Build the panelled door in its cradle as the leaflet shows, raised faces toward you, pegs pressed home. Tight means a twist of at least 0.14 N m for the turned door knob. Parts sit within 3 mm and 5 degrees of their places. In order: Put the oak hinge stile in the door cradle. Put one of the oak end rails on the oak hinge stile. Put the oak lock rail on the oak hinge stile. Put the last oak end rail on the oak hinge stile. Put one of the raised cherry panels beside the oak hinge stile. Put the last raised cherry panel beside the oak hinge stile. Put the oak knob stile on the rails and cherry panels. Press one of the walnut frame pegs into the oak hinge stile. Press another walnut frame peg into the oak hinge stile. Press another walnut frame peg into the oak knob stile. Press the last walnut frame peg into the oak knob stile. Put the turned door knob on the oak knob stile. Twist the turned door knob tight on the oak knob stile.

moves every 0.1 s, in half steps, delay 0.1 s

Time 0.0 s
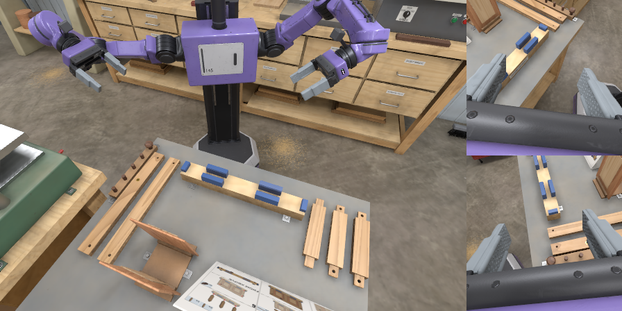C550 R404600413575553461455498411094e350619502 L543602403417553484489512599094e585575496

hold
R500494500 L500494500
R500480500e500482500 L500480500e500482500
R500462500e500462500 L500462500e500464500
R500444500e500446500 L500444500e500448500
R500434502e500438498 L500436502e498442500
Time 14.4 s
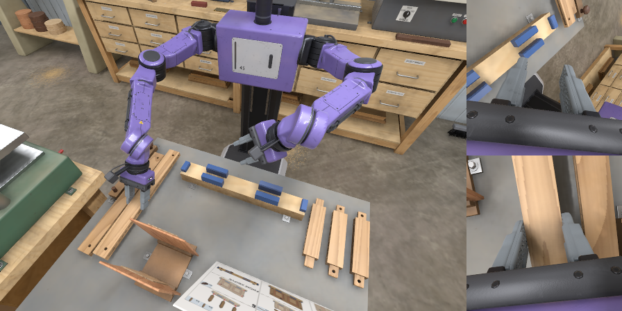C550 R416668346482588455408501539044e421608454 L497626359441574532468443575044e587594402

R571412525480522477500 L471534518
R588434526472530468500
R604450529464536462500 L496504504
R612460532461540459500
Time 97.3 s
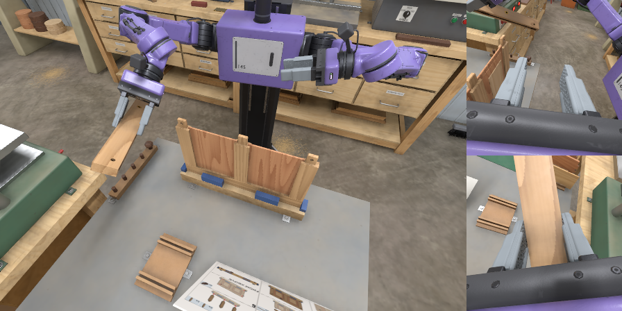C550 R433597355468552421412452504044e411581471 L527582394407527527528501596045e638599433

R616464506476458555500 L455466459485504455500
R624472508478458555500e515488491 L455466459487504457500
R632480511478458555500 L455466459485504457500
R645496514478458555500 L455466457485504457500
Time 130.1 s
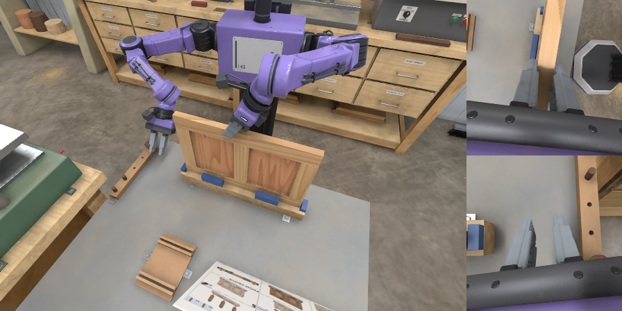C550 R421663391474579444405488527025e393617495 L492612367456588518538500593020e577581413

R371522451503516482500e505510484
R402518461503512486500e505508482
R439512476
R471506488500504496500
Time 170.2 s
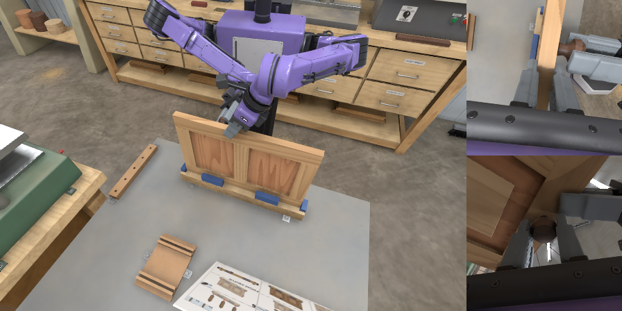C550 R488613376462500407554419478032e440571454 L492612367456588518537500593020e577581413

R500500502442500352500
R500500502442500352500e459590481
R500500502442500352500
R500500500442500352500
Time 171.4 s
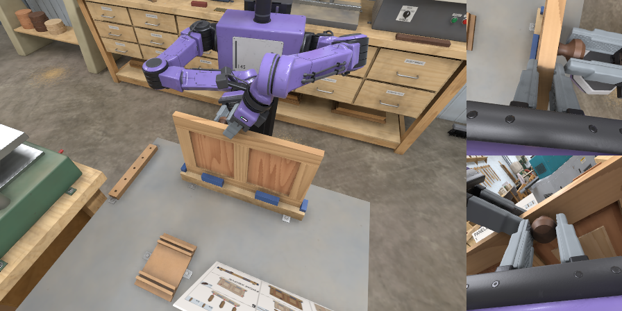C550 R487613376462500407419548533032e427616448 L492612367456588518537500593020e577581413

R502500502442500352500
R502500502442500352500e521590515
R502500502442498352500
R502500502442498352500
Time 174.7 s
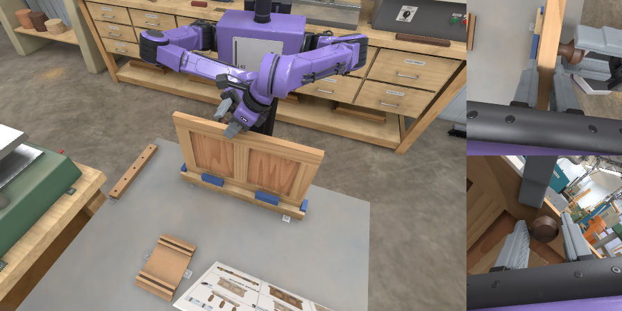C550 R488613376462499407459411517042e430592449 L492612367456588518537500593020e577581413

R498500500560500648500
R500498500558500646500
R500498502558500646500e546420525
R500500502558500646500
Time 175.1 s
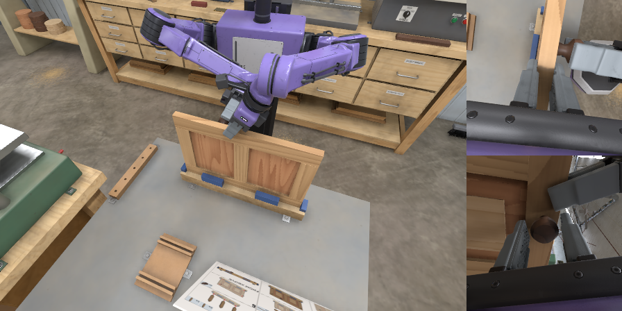C550 R487613376463499407539409485042e436578452 L492612367456588518537500593020e577581413

R500500502560500648500
R500500500560502648500e562432532
R500498500560502648500
R500500500558502648500
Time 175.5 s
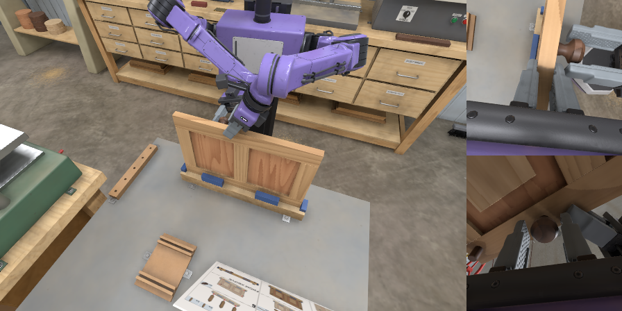C550 R488613376463500407590476464042e445565456 L492612367456588518537500593020e577581413

R500500500558500648500e572446539
R500500502558500646500
R500500502558502646500
R500498502558502646500e579462543
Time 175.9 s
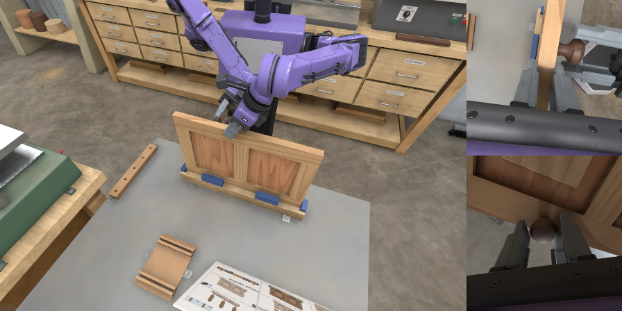C550 R487613376463500407574561470042e457556462 L492612367456588518537500593020e577581413

R500498500550502624500
R500498500533502578500
R498500500516500537500
hold
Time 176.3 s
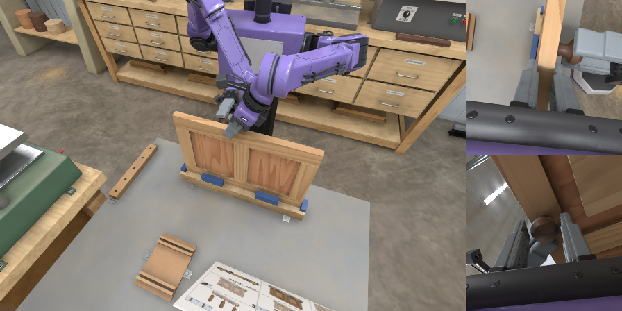C550 R487613376462500407521597491042e468551468 L492612367456588517537500593020e577581413

hold
hold
R502500500500500498460
R502500500500500500460
R500500500500500500460
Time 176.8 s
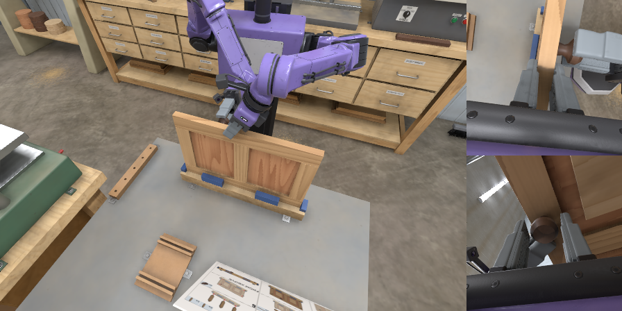C550 R487613376463500407519598492042e469551469 L492612367456588518537500593020e577581413

hold
hold
hold
R500500500500500500467
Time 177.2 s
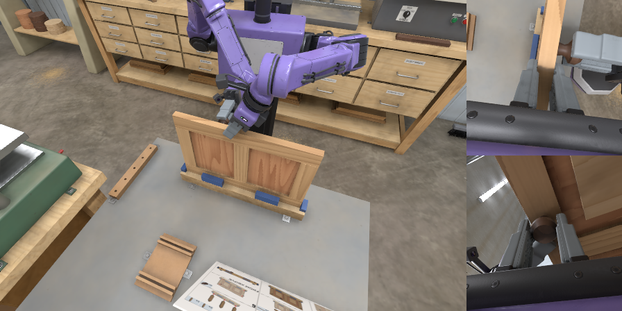C550 R487613376463500407519598493032e469551469 L492612367456588517537500593020e577581413

hold
R500500500497500492500
R502500500481500453500
R502500500464500407500e446520470
R500500500450500372500
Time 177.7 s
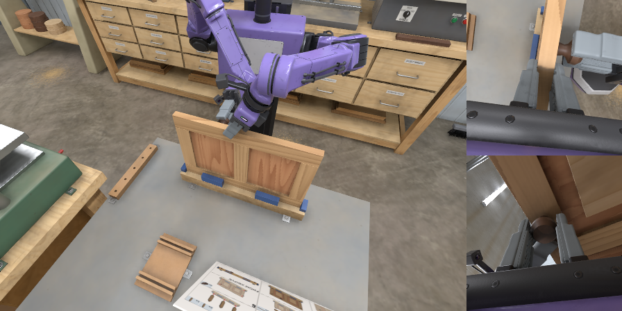C550 R487613376463500407531594488032e468551468 L492612367456588517537500593020e577581413

R500500500443500358500
R500500500442500354500e419546459
R500498500442500352500
R500498500442500352500
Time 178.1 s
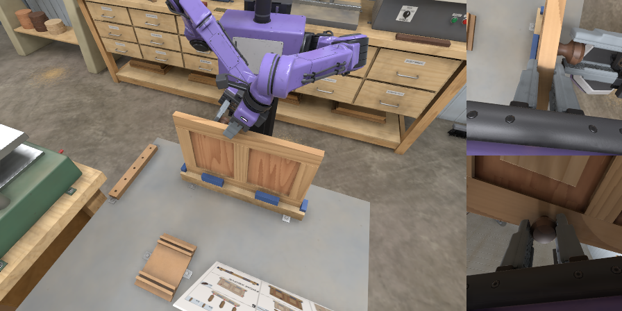C550 R487613376463500407586539465032e457557462 L492612367456588518538500593020e577581413

R500498500442500352500
R500500500442500352500e432566465
R500500502442500352500
R500500502442500352500
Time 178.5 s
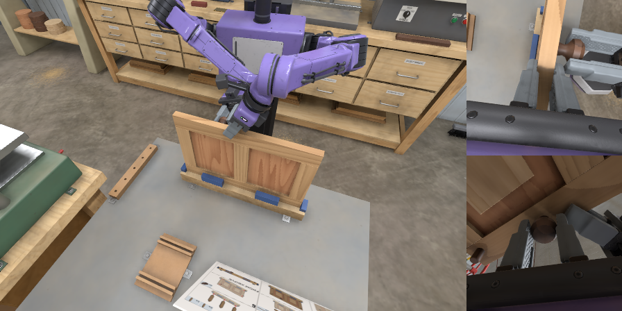C550 R488613376463500407581452467032e445566456 L492612367456588518537500593020e577581413

R500500502442500352500e444580472
R500500500442500352500
R500500500442500352500
R500500500442500352500e457592481
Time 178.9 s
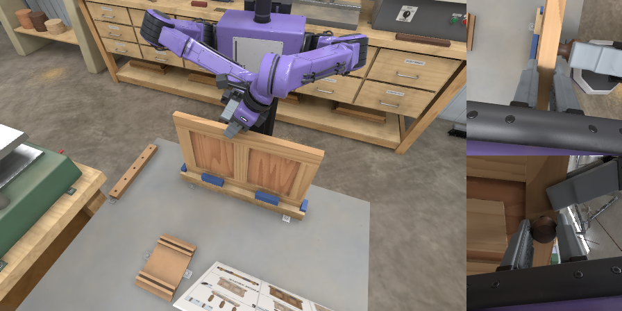C550 R488613376463500407506400498032e434582451 L492612367456588518537500593020e577581413

R500500502442500352500
R500500502442500352500
R500500502442500352500
R500500502442500352500e480598493
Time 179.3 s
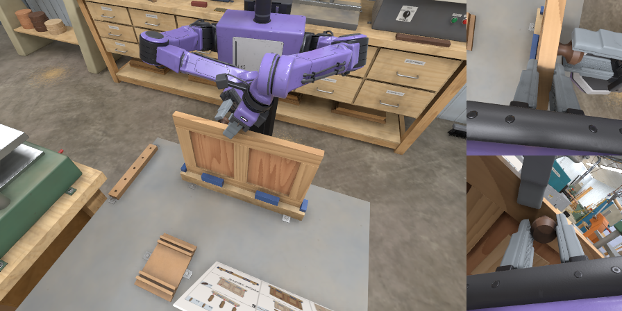C550 R487613376462500407439425525032e429593449 L492612367456588518537500593020e577581413

R500500502442500352500
R500500502442500352500
R500500502440500352500
R500500502440500352500e506602504
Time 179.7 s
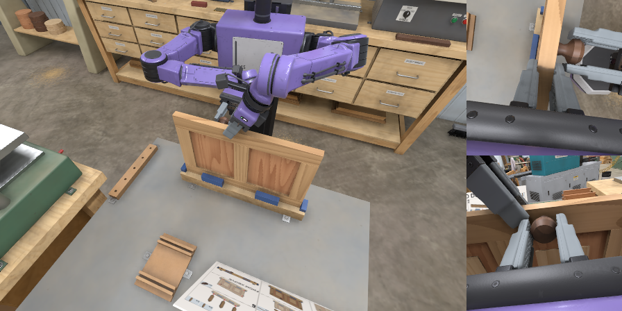C550 R487613376462500407409516537032e427612448 L492612367456588518537500593020e577581413

R502500502440500352500
R502500502442498352500
R502500502442498352500
R502500502442498352500
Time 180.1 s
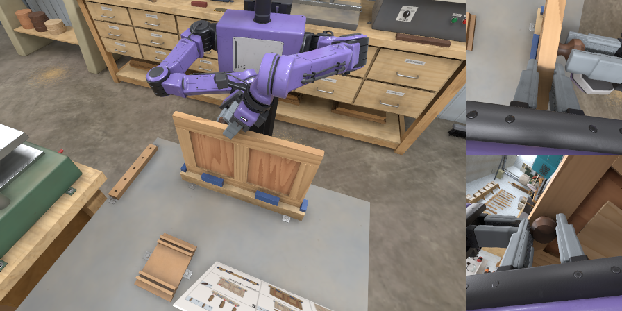C550 R487613376462500407446581522032e428625449 L492612367456588517537500593020e577581413

R502500502442500352500
R502500502442500352500
R502500502443500358500e533574518
R502500502459500397500
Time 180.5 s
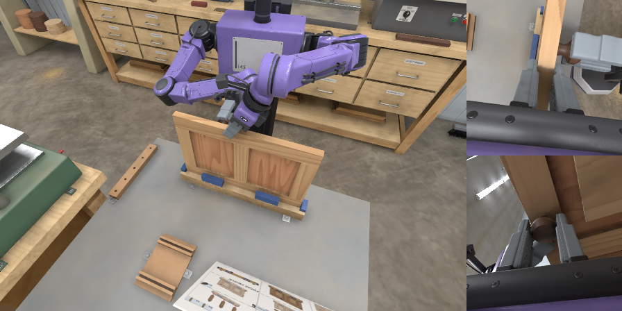C550 R487613376462500407524596490032e431637451 L492612367456588518538500593020e577581413

hold
R502500502491500479500
hold
hold
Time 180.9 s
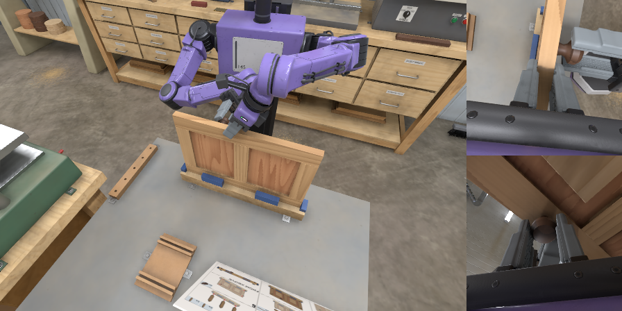C550 R487613376462500407556580477032e434644453 L492612367456588518538500593020e577581413

hold
R502498502500500502510
hold
hold
R502500500
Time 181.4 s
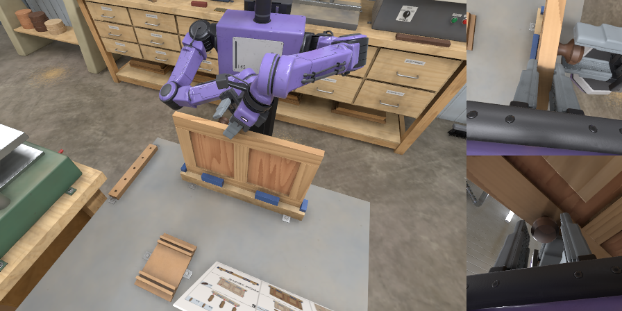C550 R487613376462500407556580477042e435644453 L492612367456588518537500593020e577581413

R502500500510500525500
R500500498527500570500
R500500498545500611500
R498500498555500638500
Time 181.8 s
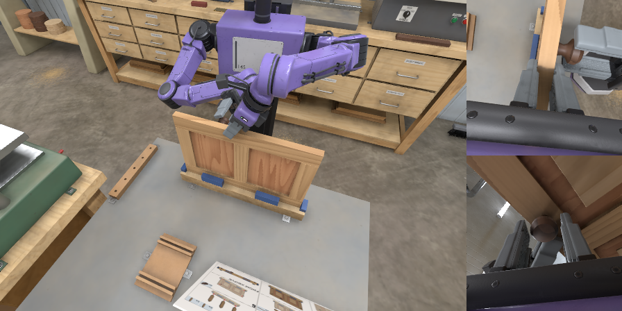C550 R487613376462499407530594487042e433640452 L492612367456588517537500593020e577581413

R500500500558500646500e473426484
R500500500558500648500
R500500500558500648500
R500500500558502648500
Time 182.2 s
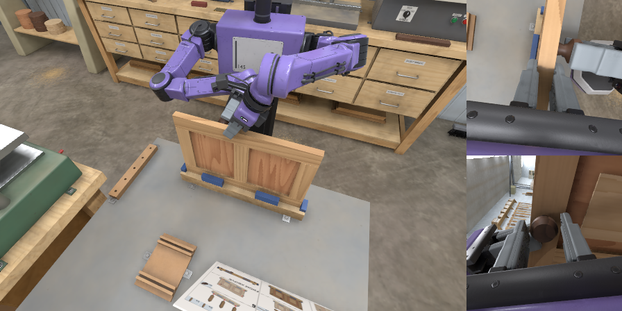C550 R488613376463499407461591515042e429631450 L492612367456588518537500593020e577581413

R498498500560502648500
R500498500560502648500e495408492
R500498500560500648500
R500500500560500648500
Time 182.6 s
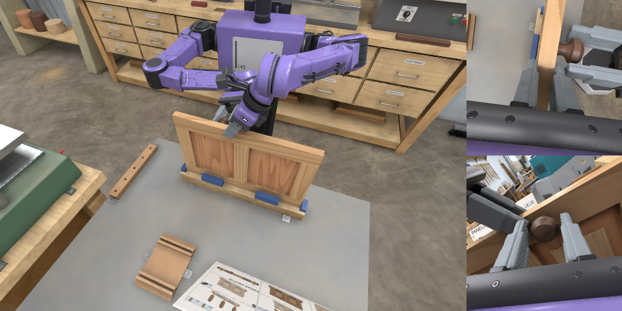C550 R488613376462499407410523537042e427616448 L492612367456588518537500593020e577581413

R498500500558500648500
R500500502558500648500e514404505
R500500502558500646500
R500500502560500646500
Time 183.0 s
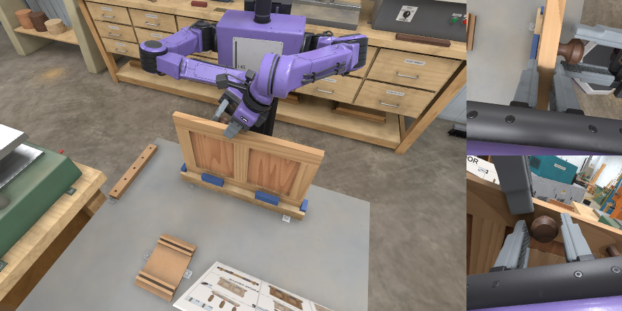C550 R487613376463499407427439530042e428600448 L492612367456588518537500593020e577581413

R498500500560502648500e527410514
R500498500560500648500
R500498500558500648500
R500498500558500646500
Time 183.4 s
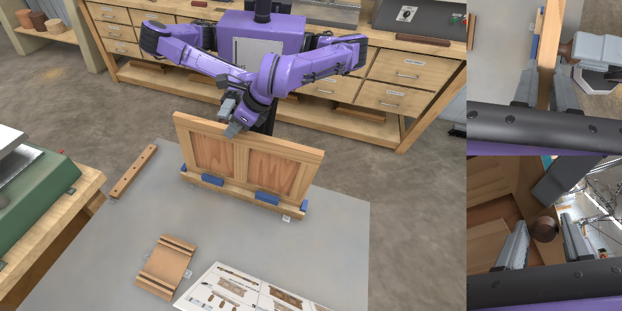C550 R487613376463500407499400501042e432585450 L492612367456588518537500593020e577581413

R500500502558500648500e549420523
R500500502558502648500
R500500500560502648500
R498500500560502648500e560432532
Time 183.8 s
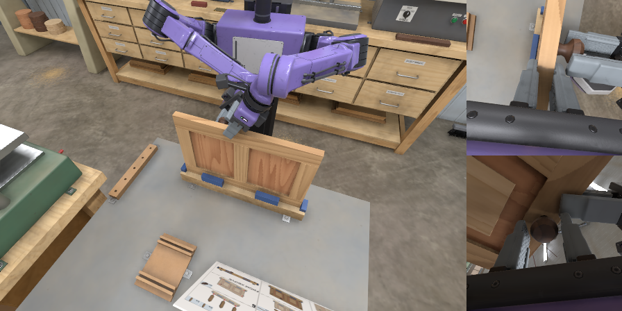C550 R487613376463499407572436472042e440572454 L492612367456588518537500593020e577581413

R500498500560502646500
R500500502558500646500
R500500502558500646500e572446539
R500500502558500648500
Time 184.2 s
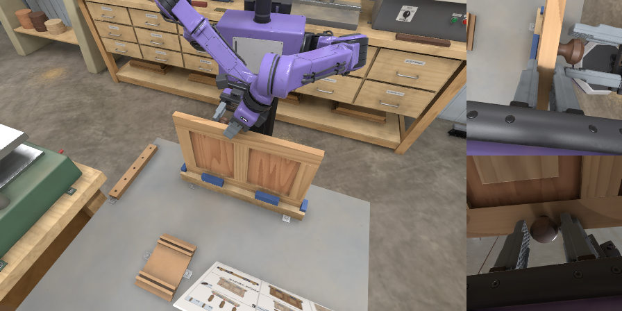C550 R487613376463500407591520464042e450561459 L492612367456588518537500593020e577581413

R500500500558502648500e576458539
R500498500558502648500
R500498500550502622500
R500498500533502578500
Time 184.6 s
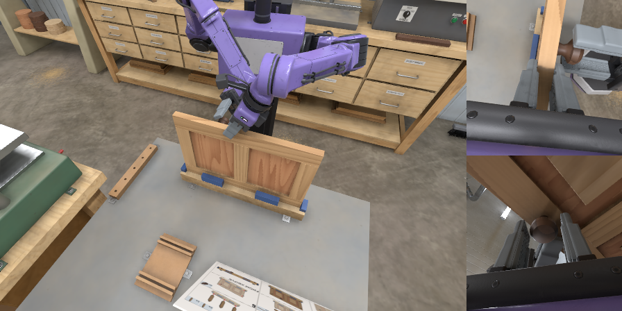C550 R487613376463499407542589483042e463553465 L492612367456588518537500593020e577581413

hold
hold
hold
hold
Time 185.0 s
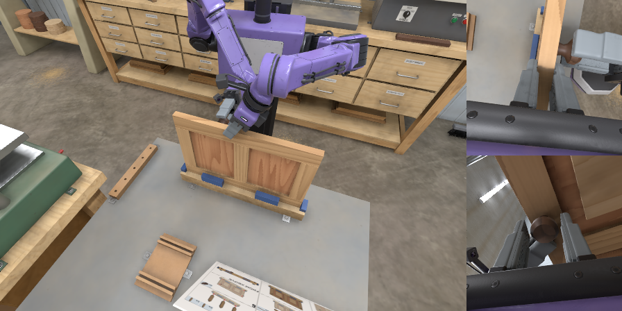C550 R487613376462500408519598492042e469551469 L492612367456588518537500593020e577581413

R500500502500500500460
R500500502500498500460
R500500502500498500466
hold
R500500500497500492500
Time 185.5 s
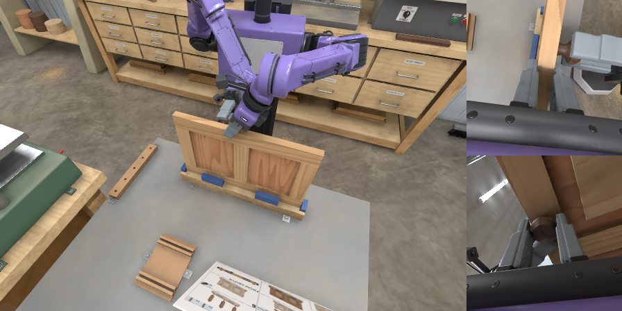C550 R487613376463500407519598492032e469551469 L492612367456588518537500593020e577581413

R500500500481500453500
R500500500464500409500e446520470
R500500500450500372500
R500500500445500358500
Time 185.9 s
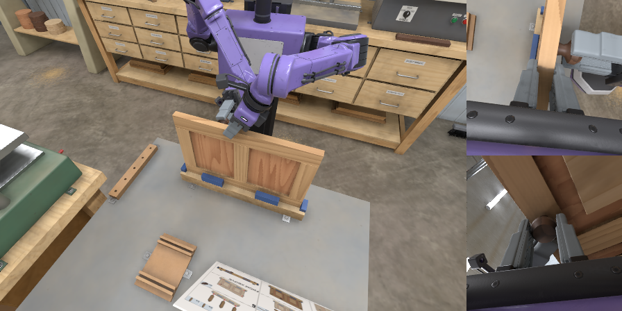C550 R487613376463500407538591485032e466552467 L492612367456588517537500593020e577581413

R500500500444500352500e419546459
R500500502442500352500
R500500502442500352500e422560461
R500500500442500352500
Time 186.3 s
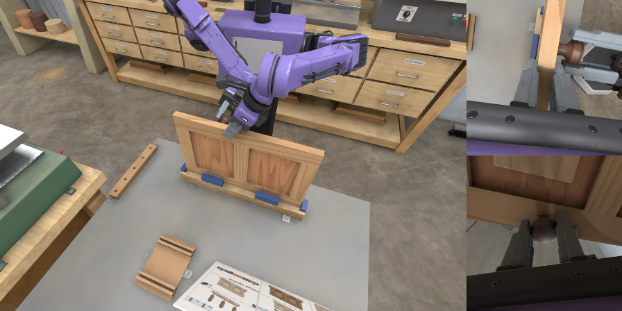C550 R487613376462500407589528464032e453559460 L492612367456588518537500593020e577581413

R500500500442500352500
R500500500442500352500e436572468
R500500502442500352500
R500500502442500352500
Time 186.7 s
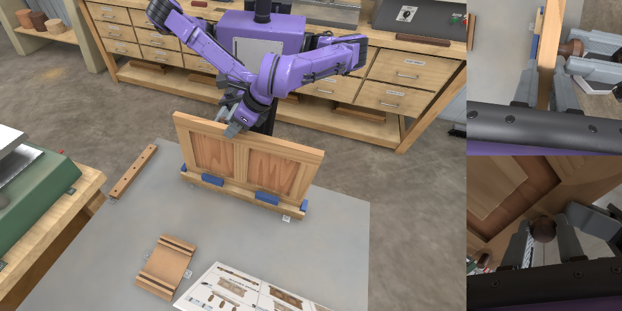C550 R487613376462500407576443469032e442569455 L492612367456588518537500593020e577581413

R500500502442500352500e449586477
R500500502440500352500
R500500500440500352500
R500500500442500352500
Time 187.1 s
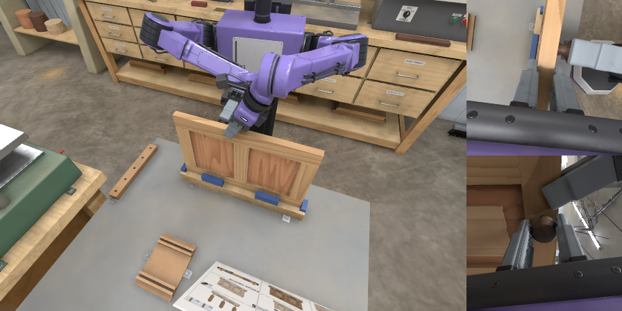C550 R487613376462500407506400498032e433583451 L492612368456588518538500593020e577581413

R500500500442498352500e473598486
R500500502442498352500
R500500502440500352500
R500500502442500352500
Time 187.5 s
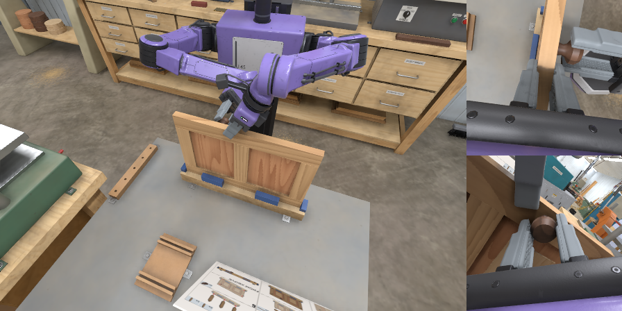C550 R487613376463500407431433528032e428598448 L492612367456588518537500593020e577581413

R502500502442500352500e492600499
R500500502442500352500
R500500502442500352500
R500500502442500352500
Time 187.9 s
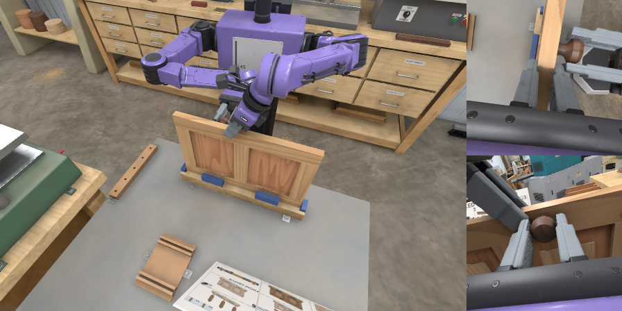C550 R487613376462500407408516537032e427613448 L492612367456588518537500593020e577581413

R500500502442500350500
R500500502440500350500e521594513
R502500502440500350500
R502500502440500350500
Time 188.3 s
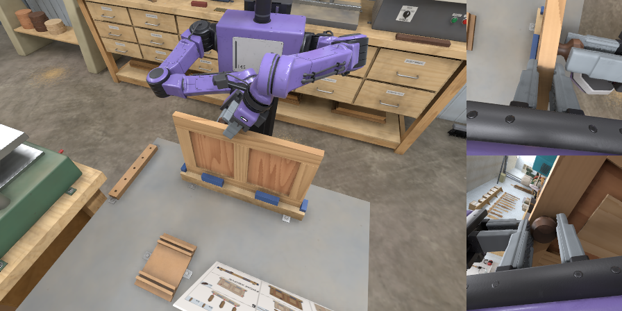C550 R487613376463500407454587519033e428628449 L492612367456588518537500593020e577581413

R502500502440500350500
R500500502443500356500
R500500502459500395500
hold
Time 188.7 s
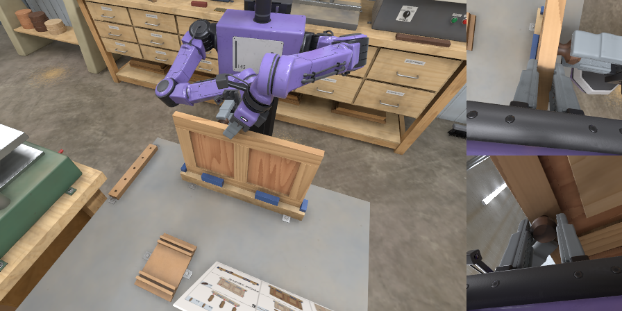C550 R487613376463500407533593487032e433641452 L492612367456588518537500593020e577581413

hold
R502498500497500492500
hold
hold
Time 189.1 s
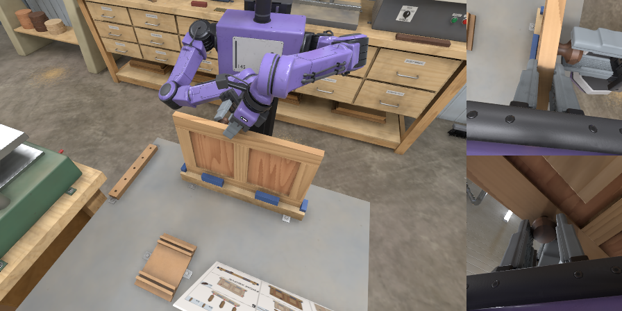C550 R487613376463500407555581478032e434644453 L492612367456588518537500593020e577581413

hold
R500498502500500500520 L500500500500500500526
hold
hold
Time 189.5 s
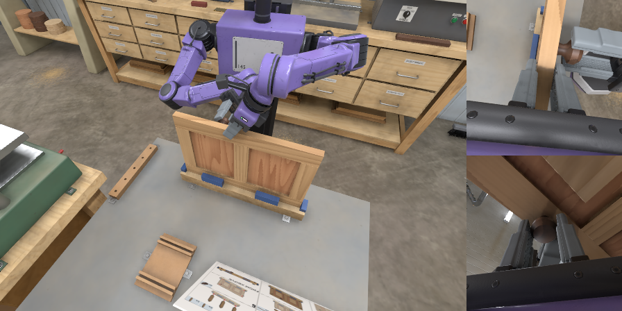C550 R487613376463500407556580478046e434644453 L492612367456588518537500593037e577581413

hold
R504502506 L502494500
R507502518 L508484499
R515500539e506512502 L516466495
R524500560 L529446490
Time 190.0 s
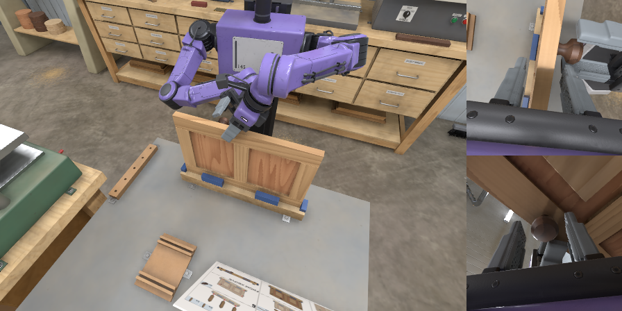C550 R488613377463500407556580478052e434644453 L492611367456588518537500593046e577580413

R531500578 L535430486
R534498586 L541420485
R533498582 L537426486
R526500566 L529440488
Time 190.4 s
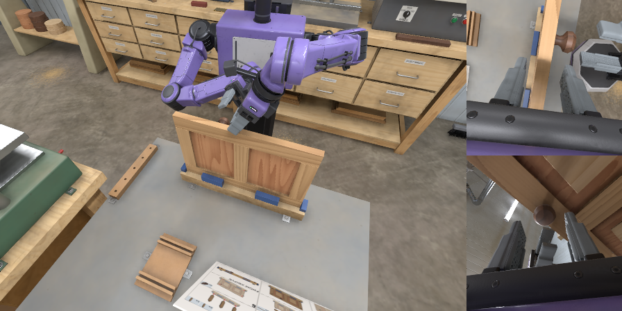C550 R492613388463500407556580478052e437646453 L498601365456588518537500593046e576577415

R519500545 L518460493
hold
hold
hold
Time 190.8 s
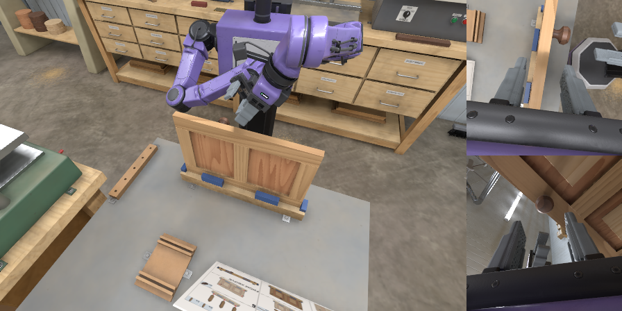C550 R496613397463500407556580478052e441649453 L501593364456588518537500593046e573574417

hold
hold
hold
hold
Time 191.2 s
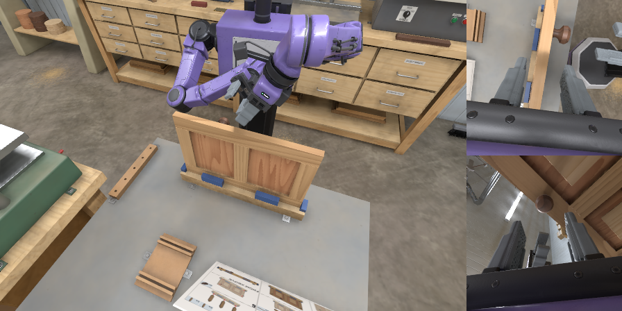C550 R496613397463500407556580478052e441649453 L502593364456588518537500593046e573574417

hold
hold
hold
hold
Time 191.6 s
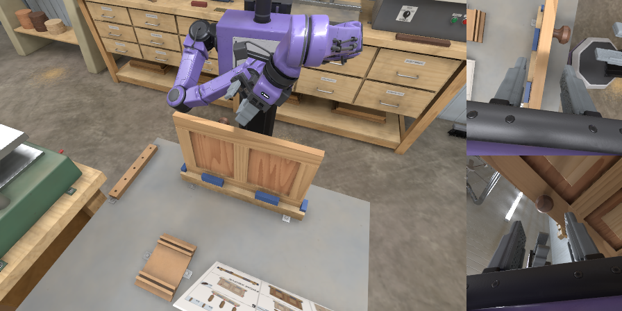C550 R496613397463500407556580478052e441649453 L502593364456588518537500593046e573574417

done
